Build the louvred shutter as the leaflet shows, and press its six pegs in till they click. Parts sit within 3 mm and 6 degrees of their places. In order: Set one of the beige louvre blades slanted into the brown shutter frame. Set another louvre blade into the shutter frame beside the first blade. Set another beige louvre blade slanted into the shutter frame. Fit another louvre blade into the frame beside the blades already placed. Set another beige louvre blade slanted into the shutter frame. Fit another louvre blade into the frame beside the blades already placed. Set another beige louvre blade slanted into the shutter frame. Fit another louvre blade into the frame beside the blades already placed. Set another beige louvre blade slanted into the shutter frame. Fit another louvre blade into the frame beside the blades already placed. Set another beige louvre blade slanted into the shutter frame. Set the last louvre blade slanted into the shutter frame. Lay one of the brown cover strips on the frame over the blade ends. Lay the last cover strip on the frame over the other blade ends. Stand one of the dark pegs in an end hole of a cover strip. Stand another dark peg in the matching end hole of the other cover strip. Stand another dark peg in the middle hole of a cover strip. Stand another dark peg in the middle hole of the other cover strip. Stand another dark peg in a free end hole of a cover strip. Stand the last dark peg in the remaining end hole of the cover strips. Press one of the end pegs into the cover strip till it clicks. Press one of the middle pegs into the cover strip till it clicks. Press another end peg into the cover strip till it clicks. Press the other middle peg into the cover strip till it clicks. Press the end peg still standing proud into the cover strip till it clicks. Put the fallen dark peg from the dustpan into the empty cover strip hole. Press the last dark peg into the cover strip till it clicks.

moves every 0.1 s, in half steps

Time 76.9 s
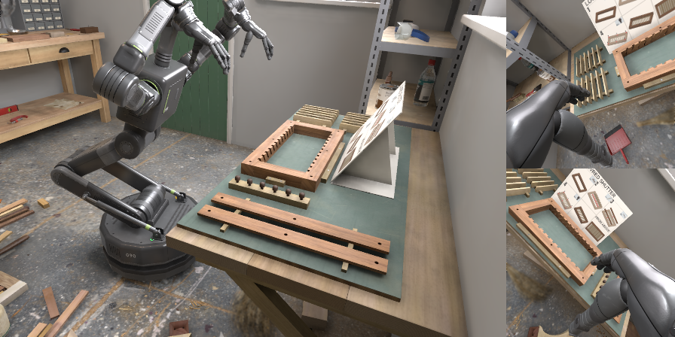C528 R466557524500600500599500485096t515488623i521606624m504606625r487607622l472604602e407563483 L504563624500600500401500515096t515512623i521394624m504394625r487393622l472396602e468545700

R497498503 L499498502
R497492503 L497492503
R493480502e515494501 L494480504e513502494
R492464504499500497500e519482500 L490462503499500497500e518494491
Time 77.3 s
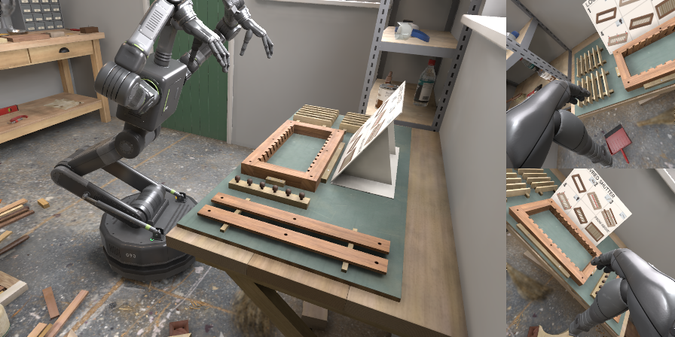C528 R466555524500600500599500485096t515488623i521606624m504606625r487607622l472604602e409562483 L503560624500600500401500515096t515512623i521394624m504394625r487393622l472396602e469545700

R492452504e514468503 L490450503e511480491
R492444504e513460506 L493444502e506474487
R495446502e512460508 L497448503500500500500e507476486
R501452503500500500500e506462506 L501456503e504474489
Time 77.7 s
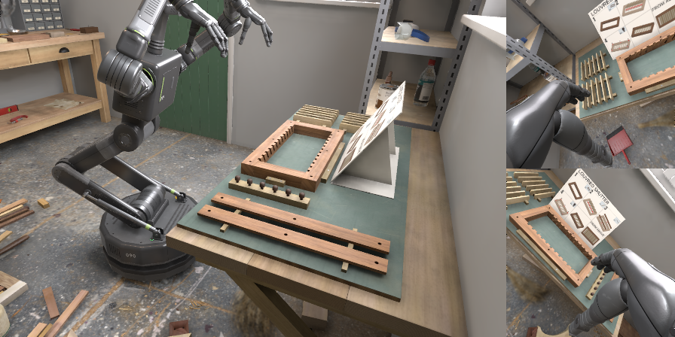C528 R464544524501600500599499485096t515488623i521606624m504606625r487607622l472604602e411554484 L502549624501600500401501515096t515512623i521394624m504394625r487393622l472396602e470540698

R501458503e501462504 L501460503e498470493
R499454502e498458506 L499454502e497468490
R497456503e498460506 L497456501e496470492
R499460502e499464504 L499462502e498472493
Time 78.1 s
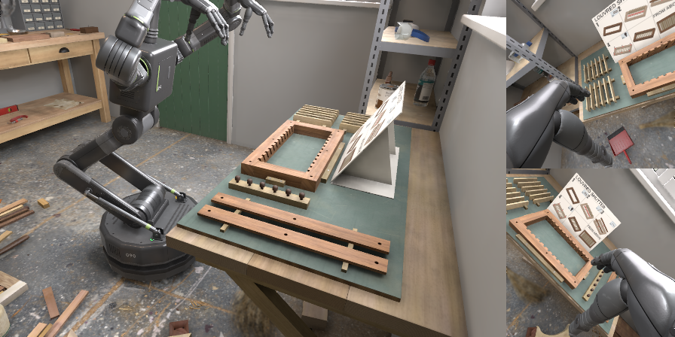C528 R465535524501600500599499485096t515488623i521606624m504606625r487607622l472604602e411546485 L502540624501600500401501515096t515512623i521394624m504394625r487393622l472396602e470533696

R501460503e499462504 L499462502e498470493
R501456503e498458506 L501456503e496468492
R501456503e498458506 L501456503e497470490
R501460503e499462504 L501462503e499474491
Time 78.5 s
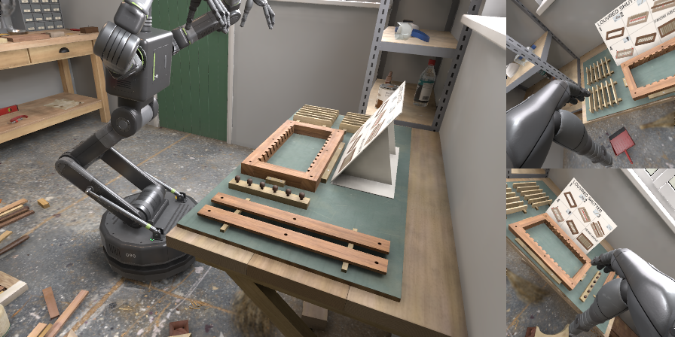C528 R465528524501600500599499485096t515488623i521606624m504606625r487607622l472604602e411538486 L503533624501600500401501515096t515512623i521394624m504394625r487393622l472396602e469527694

R501460503e499462504 L501462503500500500500e501476490
R501462503499500502500e495460502 L501466503e502478488
R502472501e493468502 L501474503e506488489
R504488501 L502490501499500502500e508504490
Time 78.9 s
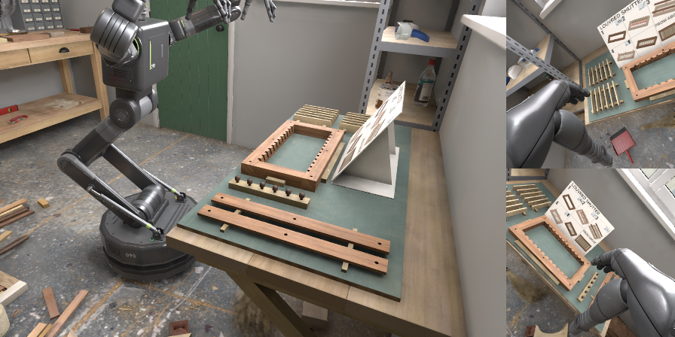C528 R466520524500600500599500485096t515488623i521606624m504606625r487607622l472604602e410530486 L503526624501600500401501515096t515512623i521394624m504394625r487393622l472396602e469523692

Le507510492
hold
L499494504
hold
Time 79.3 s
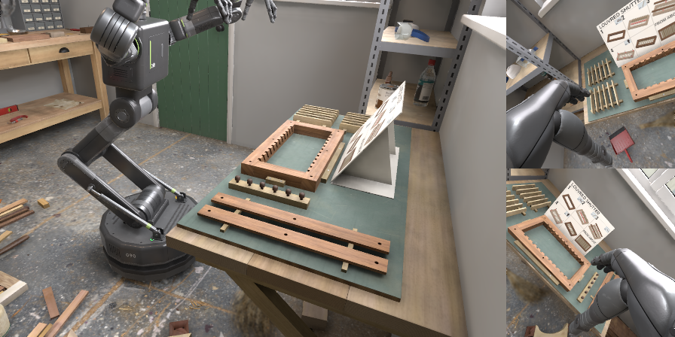C528 R467521524500600500599500485096t515488623i521606624m504606625r487607622l472604602e410530486 L504527624499600500401500515096t515512623i521394624m504394625r487393622l472396602e470524691

hold
B501500499
B504501493
R499498502 B510503482
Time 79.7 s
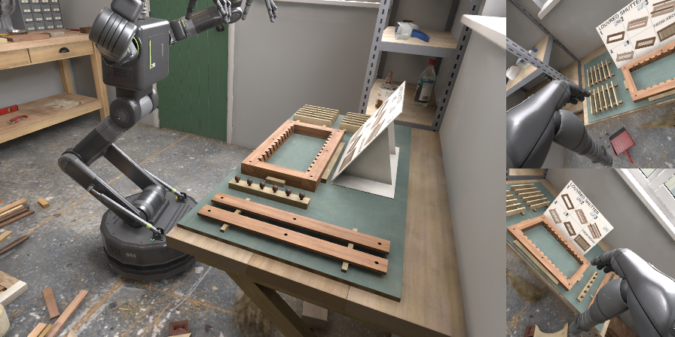C528 R466520523500600500599500484096t515488623i521606624m504606625r487607622l472604602e409530486 L505526622500600500401500516096t515512623i521394624m504394625r487393622l472396602e471524691

B517506470
B524508459
B530509450
B534509442
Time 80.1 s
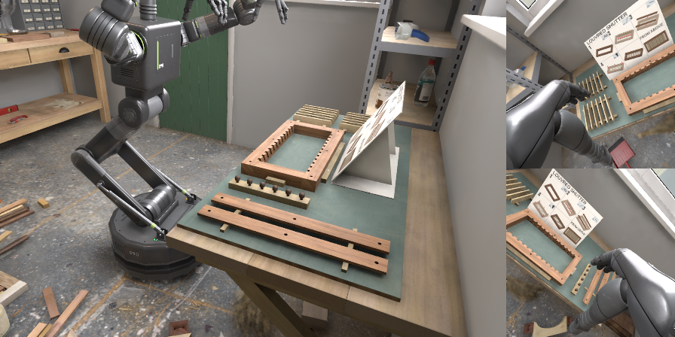C528 R464520514500600500596500471096t515488623i521606624m504606625r487607622l472604602e404530485 L516526608500600500404500529096t515512623i521394624m504394625r487393622l472396602e490524681

B538510435
B541511429
B544511425
B545512423
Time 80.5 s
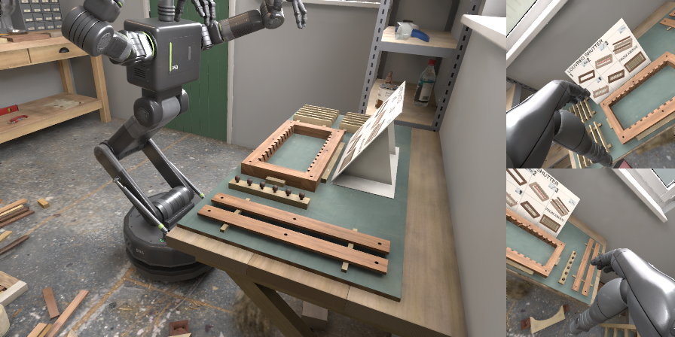C528 R459520499500600500587500450096t515488623i521606624m504606625r487607622l472604602e394530484 L530526579500600500413500549096t515512623i521394624m504394625r487393622l472396602e519524657

B546512423
B545512424
B543511427
B540510431
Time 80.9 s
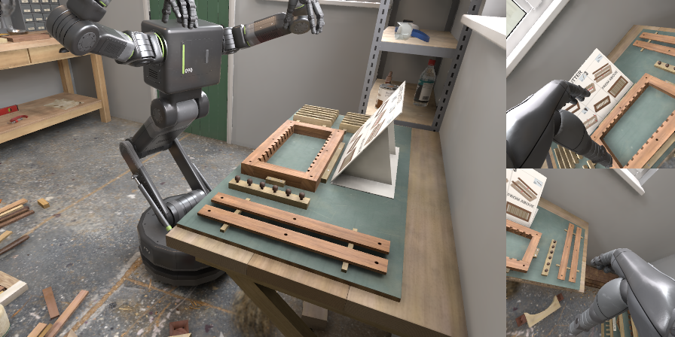C528 R451521485500600500573500432096t515488623i521606624m504606625r487607622l472604602e384530486 L538527546499600500427499568096t515512623i521394624m504394625r487393622l472396602e546524625

B536509438
B532509445
B526508455
B520506465
